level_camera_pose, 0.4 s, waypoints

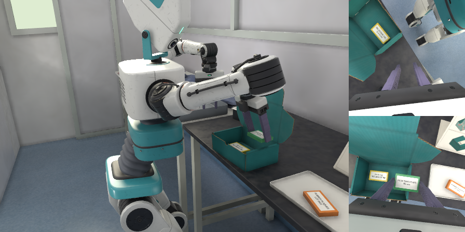R 297 439 1023, 29 95 11, 40 -1 -92, 84. L 145 411 1320, 0 100 0, -100 0 9, 44. Base. Camera 575, -2 32 95, 100 5 0
R574610506529595511540499408084 L536603580500600500400500509044 B500500500

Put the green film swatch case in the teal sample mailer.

R562617536528595512542500409074
